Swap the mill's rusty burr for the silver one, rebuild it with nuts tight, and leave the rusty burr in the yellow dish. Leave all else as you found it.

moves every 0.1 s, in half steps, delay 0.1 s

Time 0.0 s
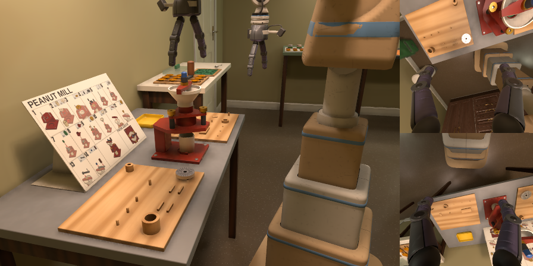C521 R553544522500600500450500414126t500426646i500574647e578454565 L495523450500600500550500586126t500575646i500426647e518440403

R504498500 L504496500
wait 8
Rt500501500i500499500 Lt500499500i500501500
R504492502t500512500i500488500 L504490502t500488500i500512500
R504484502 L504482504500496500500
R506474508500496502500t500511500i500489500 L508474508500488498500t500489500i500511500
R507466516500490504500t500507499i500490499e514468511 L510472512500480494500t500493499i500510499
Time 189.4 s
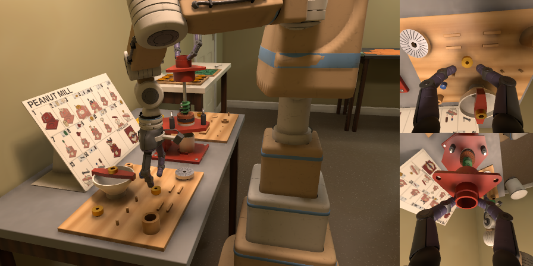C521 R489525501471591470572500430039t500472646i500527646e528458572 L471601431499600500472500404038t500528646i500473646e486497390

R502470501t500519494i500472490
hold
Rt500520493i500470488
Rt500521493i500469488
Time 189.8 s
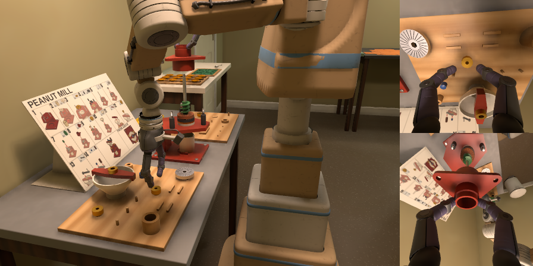C521 R489520501471591470572500430038t500473646i500527646e529456572 L471600431499600500472500404038t500528646i500473646e486497390

Rt500522492i500468487
hold
hold
hold
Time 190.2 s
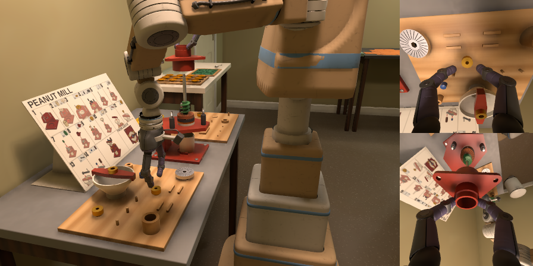C521 R489521501471591470572500430038t500473646i500527646e529456572 L471600431499600500472500404038t500528646i500473646e486497390

R505498503
hold
hold
hold
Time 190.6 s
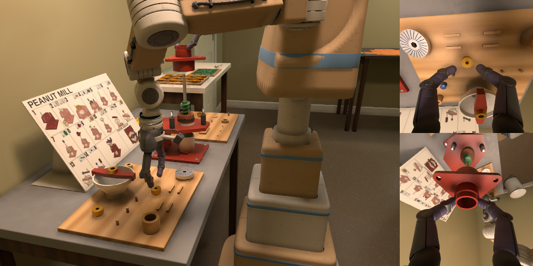C521 R489521501471591470572500430038t500473646i500527646e529456572 L471600431499600500472500404038t500528646i500473646e486497390

R503484503 L502484501t500506500i500494501
R500474510 L502468501
R497478532 L502446501i500495500
R491492556 L505426505500502500500
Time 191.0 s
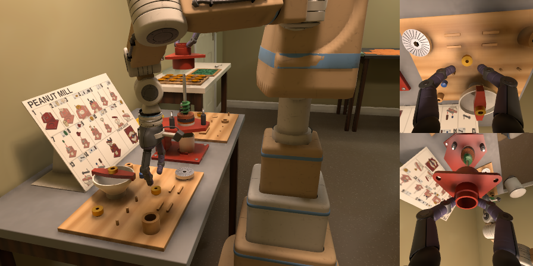C521 R489518502471591470572500431038t500473646i500527646e530455574 L471596431499600501472500404048t500532646i500468647e487494389

R485512580 L507410511500508502500e505444495
R481532591 L508406517501512504500
R482552587 L510406524503516505500
R486568576502502500500 L514412532504522507500
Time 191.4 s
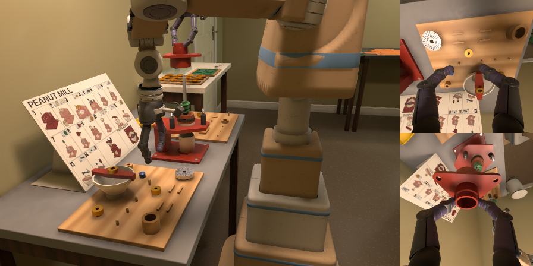C521 R485523519471591469572500431038t500473646i500527646e533462588 L472578433496600502466501406050t500533646i500467646e488482386

R487580565 L514428534504524509500
R490586558e505554538 L514448532504524507500
R492590551e506554534 L511466526503518505500
R493590547500500500500 L510476522503514505500
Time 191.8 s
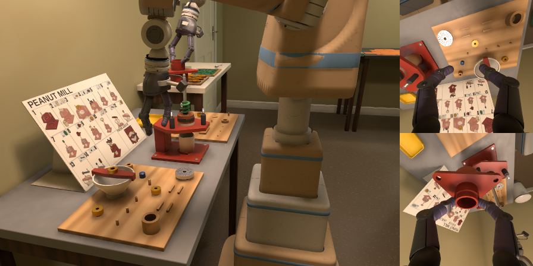C521 R482541533471591470571500430038t500473646i500527646e535473597 L474564440491599506450501413050t500533646i500467646e489475387

R493594547 L513476528505518505500
R493592545 L516470539506524507500
R493588539 L519470553509530510500e498478525
R494588534 L524474564509532510500e494482532
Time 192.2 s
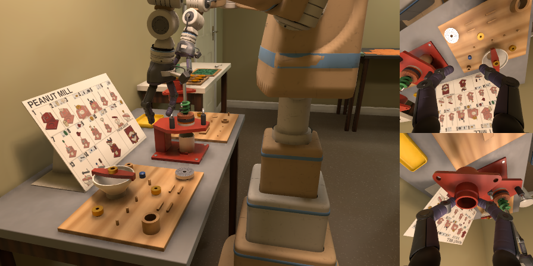C521 R479562542472591470572499430038t500473646i500527646e536487602 L476559447487598512438501422050t500533646i500467646e489472390

R496580526 L526482572511532510500e489496538
R498574517 L525488578511532510500e486500543
R500570508 L526496582512532507500e486506551
R502566501 L528502590512534507500e485510555
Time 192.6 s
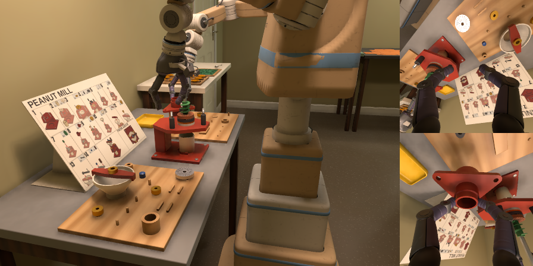C521 R478580548472591470572499430038t500473646i500527646e536497602 L481556464484596522421501439050t500533646i500467646e487471400

R504550499 L529506594512534507500
R502534500 L530508598514532507500
R501522498 L529508592514530507500
R503516497502500500500 L525508578512528507500
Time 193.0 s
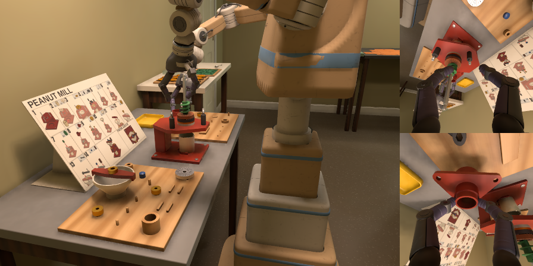C521 R478591548471591470571500430038t500473646i500527646e536503601 L487558485486593534408501460050t500533646i500467646e484475414

R503510497 L520506555509520504500
R501506498 L512502534507512502500
R502502500 L506498515
hold
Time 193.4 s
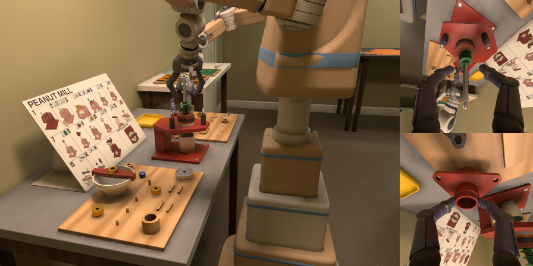C521 R478594548472591471572500430038t500473646i500527646e535504600 L490559496489591541404500473050t500533646i500467646e483477419

hold
hold
hold
hold
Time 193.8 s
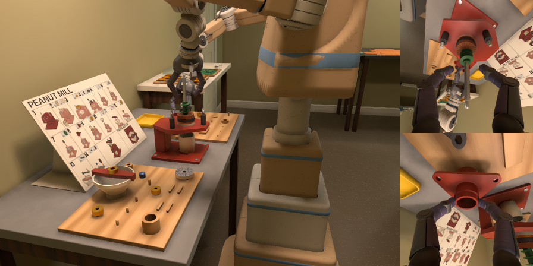C521 R478594548472591471571500430038t500473646i500527646e535504600 L490559496488591541404500473050t500533646i500467646e483477419

L501498494
hold
hold
hold
R501500498t500516495i500475491 L502508501
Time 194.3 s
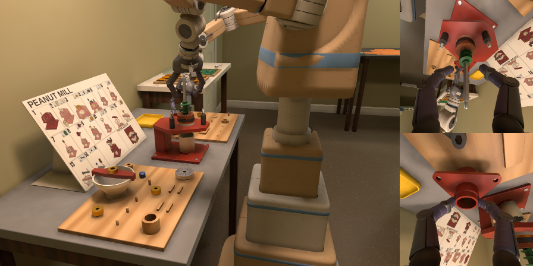C521 R478594548472591471571500430038t500473646i500527646e535504600 L490559496488591541404500473050t500533646i500467646e483477418

Rt500506499i500491498 L501518506
Rt500499500i500501500 L500528508e498520515
Rt500497500i500503500 L498532511e498520517
Rt500495500i500505500 L499530513
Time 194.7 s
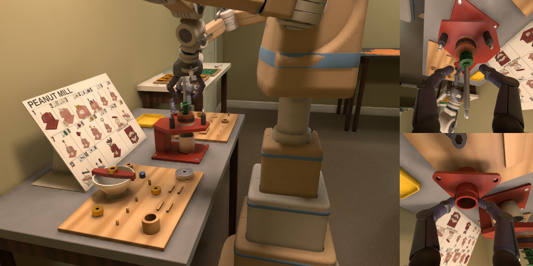C521 R478594548472591471571500430041t500471646i500529646e535504600 L490564497489591541404500473050t500533646i500467646e483481421

R504496499t500487500i500512500 L498522509
R506488501t500488500i500513500 L501510504
R507480502t500492500i500508500 L502500500
R510468508t500498500
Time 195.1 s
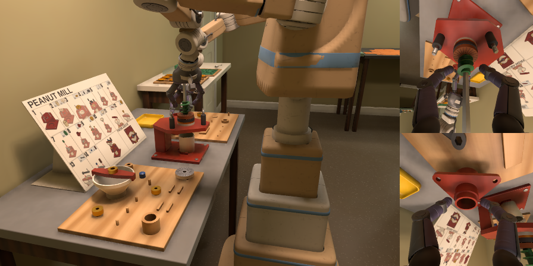C521 R479593548472591471571500430064t500459646i500540646e536503601 L489568499488591541404500473050t500533646i500467646e483483423

R513458511t500501500i500499500
R513460509
R510472506
hold
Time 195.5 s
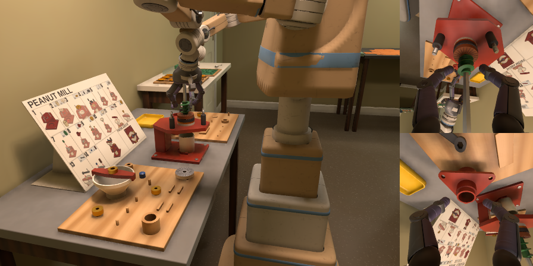C521 R481586550471591471571500430065t500459646i500540646e539499604 L489568499488591541404500473050t500533646i500467646e483483423

hold
hold
hold
R501496498
R501494496
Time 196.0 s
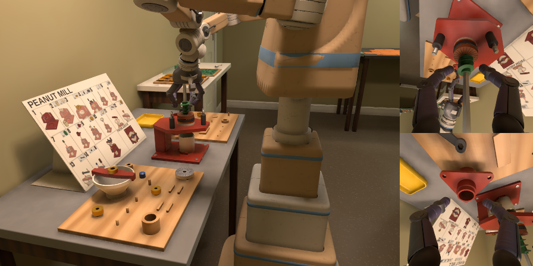C521 R481585551472591471571500430064t500459646i500540646e539498604 L489568499488591541404500473050t500533646i500467646e483483423

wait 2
R501498498
hold
Lt500495500i500505500
hold
Lt500495500
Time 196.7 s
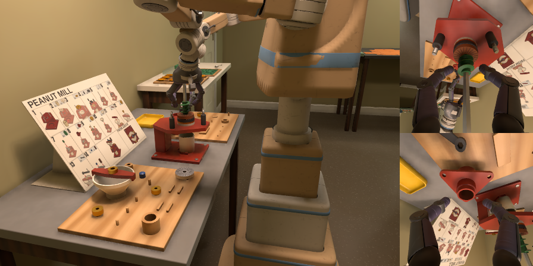C521 R481585550472591471571500430064t500459646i500540646e538498604 L489568499488591541404500473046t500531646i500469646e483483423

Lt500495500i500505500
Lt500495500i500505500
Lt500495500
Lt500495500i500504500
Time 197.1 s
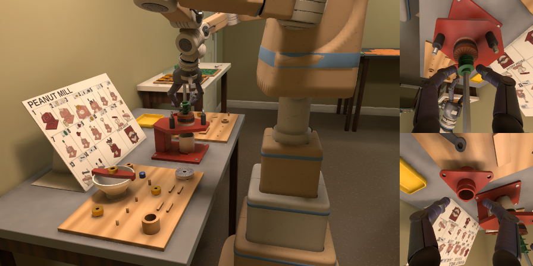C521 R481585550472591471572500430064t500459646i500540646e538498604 L489568499488591541404500473034t500525646i500474646e483483423

Lt500495500i500504500
Lt500499500i500501500
Lt500495498i500509498
Lt500490496i500516495
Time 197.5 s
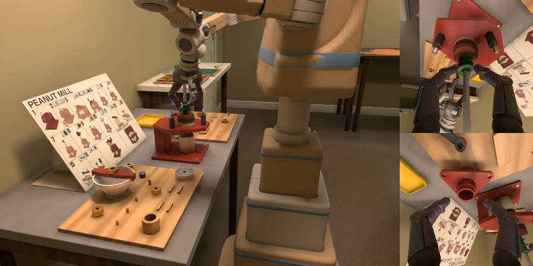C521 R481585550472591471572500430064t500459646i500540646e538498604 L489568499488591541404500473031t500523647i500475647e483483423

Lt500487495i500520493
hold
L503490497t500487496i500520493
L503480497
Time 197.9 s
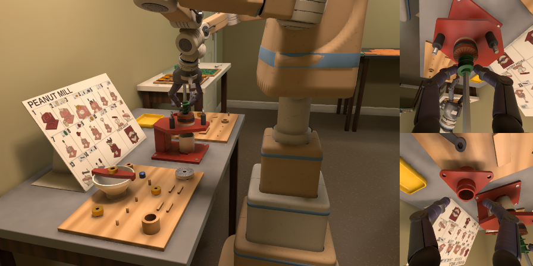C521 R481585550472591471572500430064t500459646i500540646e538498604 L489568499488591541404500473028t500521646i500477646e483483423

L502468500
L502458500
L501446498
L501434498
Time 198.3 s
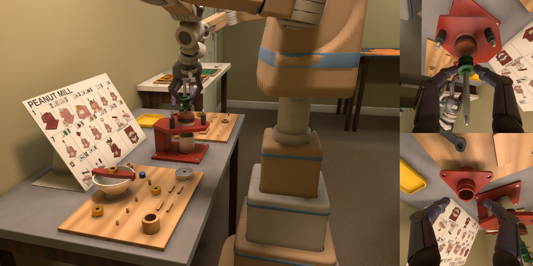C521 R481585550472591471572500430064t500459646i500540646e538498604 L489561499488590541404500473028t500522646i500477646e484477422

L501430498
L501432498
L501432498
L502430500
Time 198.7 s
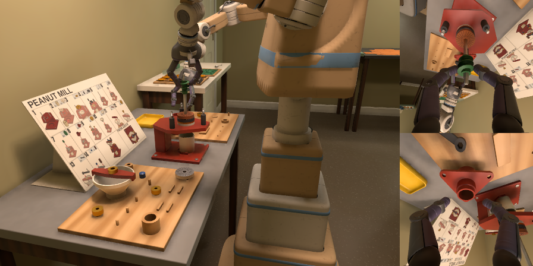C521 R481585550472591471571500430064t500459646i500540646e538498604 L489547499488590541404500473027t500522646i500477646e486468420

L502432500e519454493
Re498494499 L502434500
L501448498
L501462498
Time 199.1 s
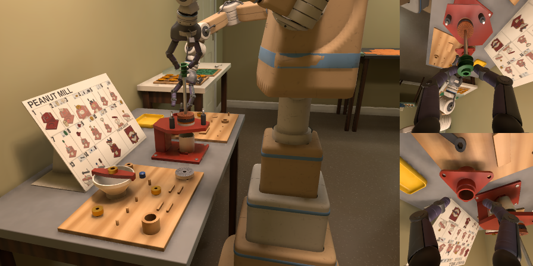C521 R481585550471591471572500430064t500459646i500540646e538498604 L489533499488590541404500473027t500522646i500477646e490459418

L501478498
hold
hold
hold
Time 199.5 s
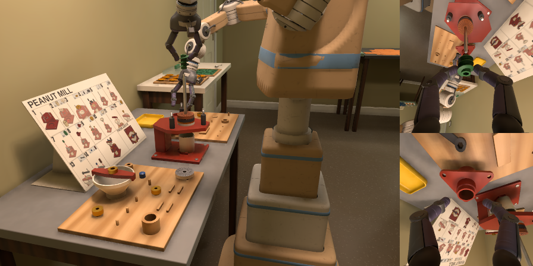C521 R481585550472591471572500430064t500459646i500540646e538498604 L489530499488591541404500473027t500522646i500477646e491458418

R503484495t500496500i500504500 L501488496500502500500
R505470488 L498478492500504500500
R510456465 L490488478500508500500
R518448438 L480508462500514500500
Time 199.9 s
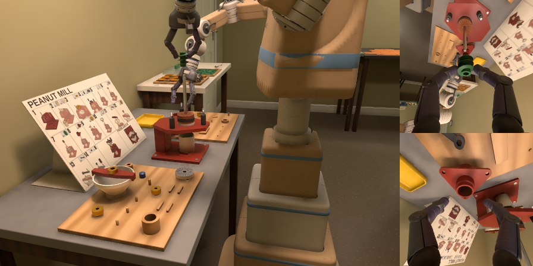C521 R482580547471591471571500430071t500456646i500543646e538495603 L488527498490591541403500476027t500522646i500477646e491458415

R522448414498500500500 L467530442500522500500
R526450403 L458548430500528500500
R527452401 L458562430500528500500
R528452403e456464437 L462570435500526500500
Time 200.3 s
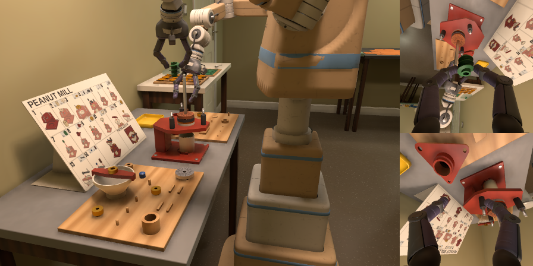C521 R487569528471591470571500430072t500456646i500544646e530490595 L480537484498591542400500494027t500521646i500477646e488467401

R528452405 L467574442500524500500
R529456407499500502500 L471574449500522500500
R524478422 L479556464500516500500
R518498440 L486540475500510502500
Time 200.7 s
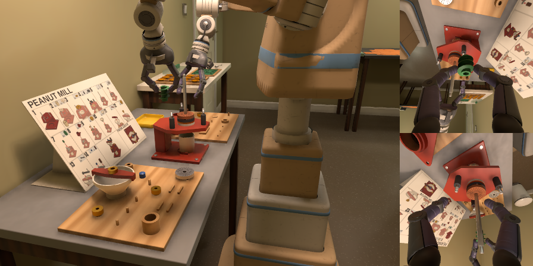C521 R492562509470591470571501430072t500456646i500544646e522484580 L473552474506590542400502510027t500521646i500477646e487477393

R512516466 L492528483500506502500
R505524488 L495526487500506500500e498512500
R504516499 L490538484500508500500e497518503
L486556477500510500500e496528499
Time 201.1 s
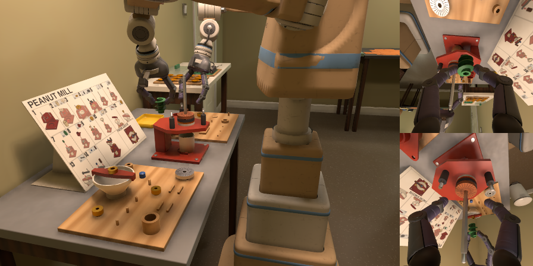C521 R493566504470591470571500430072t500456646i500544646e520487576 L471560470508590542401501515027t500521646i500477646e487480392

R502498501 L485570471500512502500
L485576473500510502500
L488576478498508500500
L492574485498506500500
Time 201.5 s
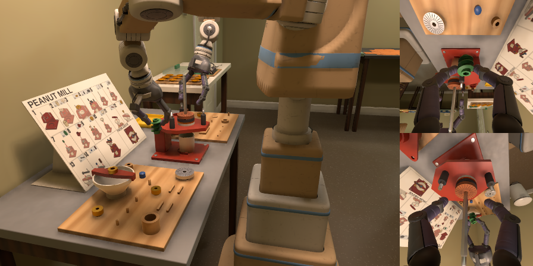C521 R493566504470591470571500430072t500456646i500544646e520487576 L467577464511590541403502523027t500521646i500477646e486489392

L498572492
L500568498500502502500
L502566500
L502562501
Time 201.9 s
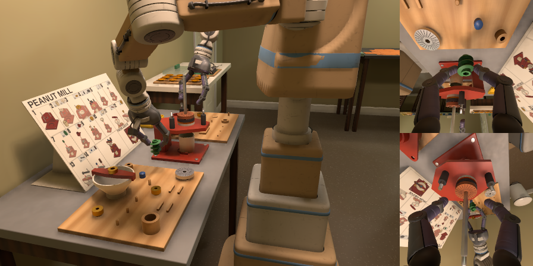C521 R493566504470591470571500430072t500456646i500544646e520487576 L466593463512590541403501526027t500521646i500477646e485499395

L502548501
L504534501
L504522499
L502514500
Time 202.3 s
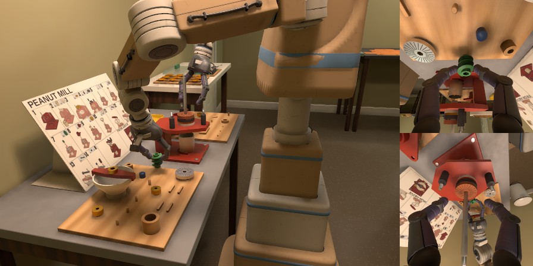C521 R493566504470591470571500430072t500456646i500544646e520487576 L466601463512590541403501525027t500521646i500477646e485504397

L502512501
L502508501
L502504501
hold
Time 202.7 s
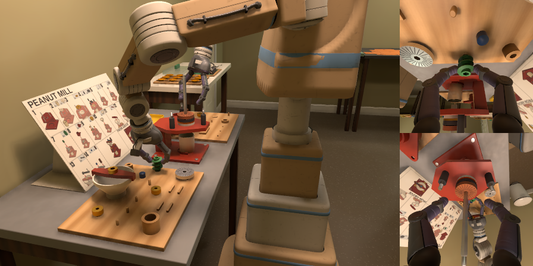C521 R493566504470590470571500430072t500456646i500544646e520487576 L467604463512590541403501525027t500521646i500477646e485506398

hold
hold
hold
R503498503
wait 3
R500510498 Lt500493498i500510497
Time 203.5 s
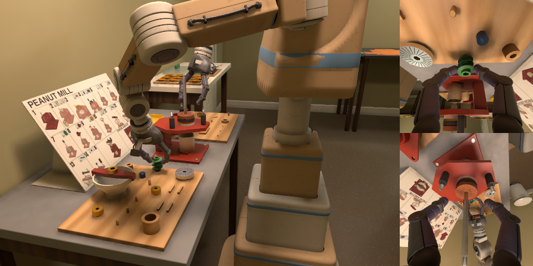C521 R493566504470590470571500430072t500456646i500544646e520487576 L466604463512590541403501525027t500521646i500477646e485506398

R494524493 Lt500501500i500501500
R489536490 Lt500502500i500498500
R489540488 Lt500504500i500496500
R491534488 Lt500511500i500490500
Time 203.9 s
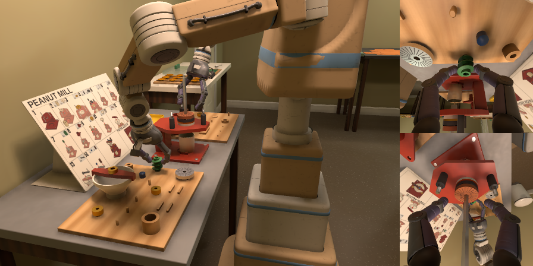C521 R491572503470591470571500430072t500456646i500544646e519492574 L466604463512590541403501525031t500523646i500476646e485506398

R494526491 L502494500t500511500i500490500
R497514497500500500500 L501488498t500508500i500494500
L501480494t500502500
L499466488
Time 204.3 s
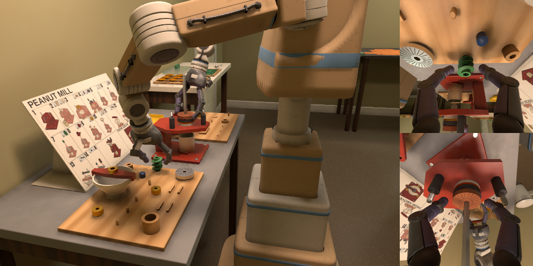C521 R489577501471591470571500430072t500456646i500544646e519495572 L466603463512590541403501525051t500534646i500467646e485505397

L498456482
L498462484e498472490
L500474492
L501486498
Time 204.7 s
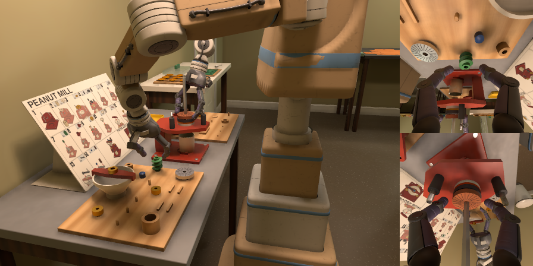C521 R489577501471591470571500430072t500456646i500544646e519495572 L465596459511590541403501525050t500533646i500467646e485499393

L502494500
hold
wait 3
L503496503
L503496505
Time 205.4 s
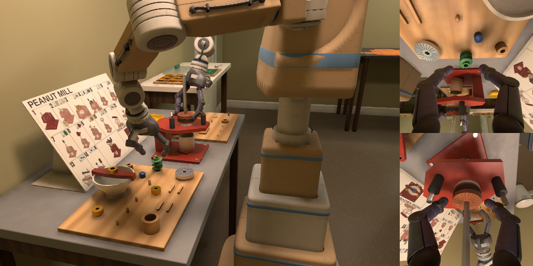C521 R489577501471591470571500430072t500456646i500544646e519495572 L465595459512590541403501525050t500533646i500467646e485499393

hold
hold
hold
L504484501t500495500i500505500
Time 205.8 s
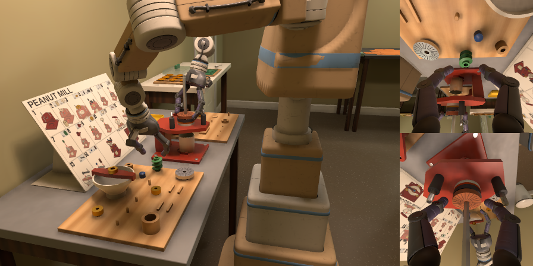C521 R489577501471591470571500430072t500456646i500544646e519495572 L465595459512590541403501525050t500533646i500467646e485499393

L505466505502500500500
L513442518506504499500t500495500
L523424534508506498500t500495500i500505500
L527414545509508496500t500495500i500505500
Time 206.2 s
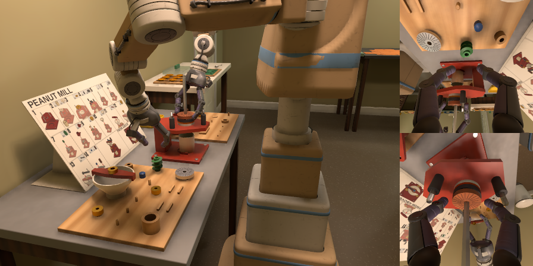C521 R489577501471591470571500430072t500456646i500544646e519495572 L468584463513589544404501527039t500528646i500472646e486494391

L532408554513512495500t500495500
L534406555515512494500t500495500i500505500
L534406555515512494500t500495500i500505500
L534406555515512494500t500495500e499462515
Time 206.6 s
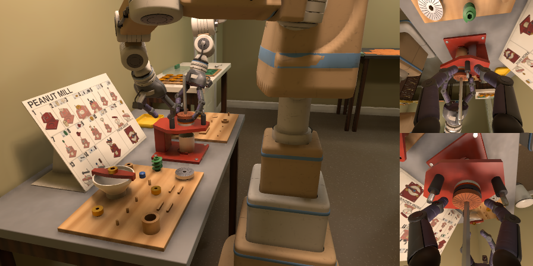C521 R489577501471591470571500430072t500456646i500544646e519495572 L475562476521583552407501536026t500521646i500478646e486487392

L537406557515512494500t500495500i500505500e498466517
L537404557513512495500t500495500i500505500e498466519
L535406557513512495500t500495500
L534414554513512493500t500495500i500505500
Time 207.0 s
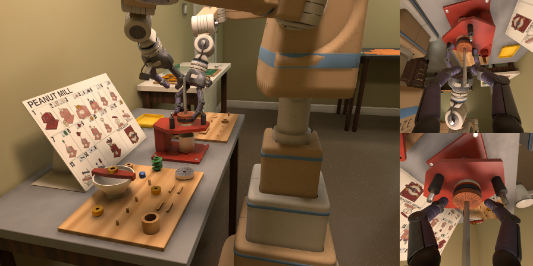C521 R489577501471591470571500430072t500456646i500544646e519496572 L481545487527577557410500543016t500515646i500483646e486479395

R502496500 L530420548513510493500t500495500i500505500
L524448539511508495500t500495500
L520478530509506496500t500495500i500505500
L513504518t500495500i500505500
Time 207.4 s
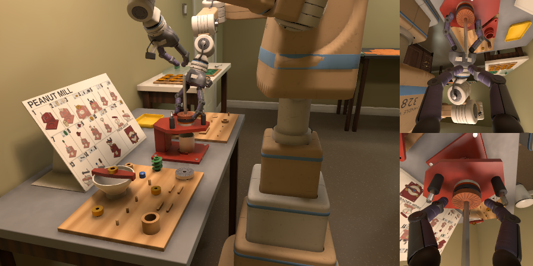C521 R489577501471591470571500430072t500456646i500544646e518496572 L487533495534572561413500549005t500509646i500487646e485477400

L506518507t500495500i500505500
L502514501i500505500
Li500505500
Lt500498499i500502499
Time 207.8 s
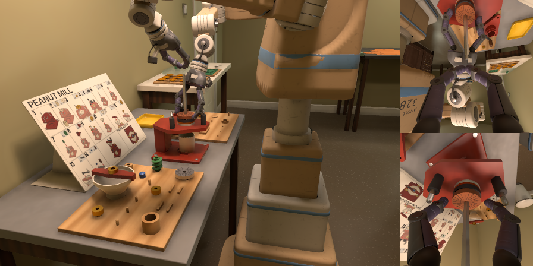C521 R489577501471591470571500430072t500456646i500544646e518496572 L487536496535571561413500549000t500506647i500492647e485479400

L504498501t500495498i500506497
L504500501i500506497
L506506507
L507512513
L508516515
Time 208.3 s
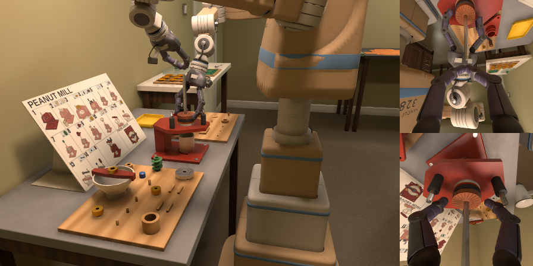C521 R489577501471591470571500430072t500456646i500544646e518496572 L488537497535571561413500549000t500505646i500492647e484480401

L507518511
L506516507t500497498i500505498
L505512503
hold
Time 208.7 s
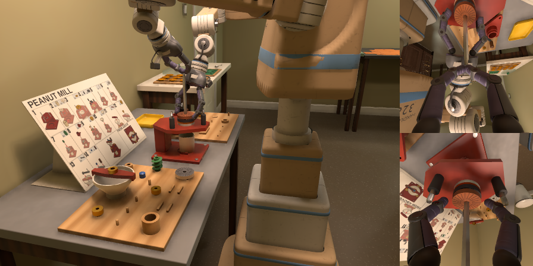C521 R489577501471591470571500430072t500456646i500544646e518496572 L488541499535571561413500549000t500505646i500492647e484482403

L502502500t500495498i500508497
L502502500t500494498i500509496
hold
Rt500505500i500495500 L504502499500500500500
Lt500494498
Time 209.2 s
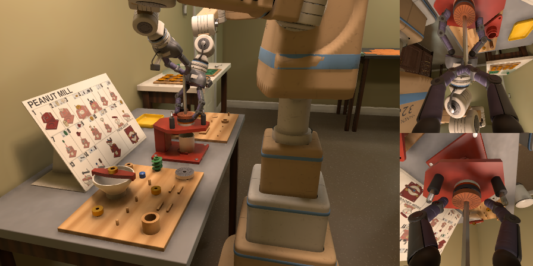C521 R489577501471591470571500430071t500456646i500543646e518496572 L488542499535571562413500549000t500504646i500492647e484482402

Rt500505500i500495500
Rt500505500i500495500
Rt500505500i500495500
Rt500505500i500495500
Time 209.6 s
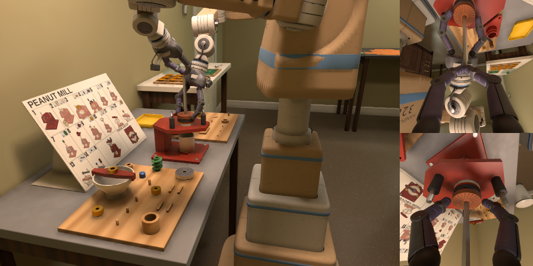C521 R489577501471591470571500430058t500463646i500537646e518496572 L488541499535570562413500549000t500504646i500492647e484482402

Rt500505500i500495500
Rt500501500i500499500
Rt500514497i500479495
Rt500528491i500460485
Rt500538484i500447473
R502492501i500448474
R504486501t500538484i500447473
R502480501
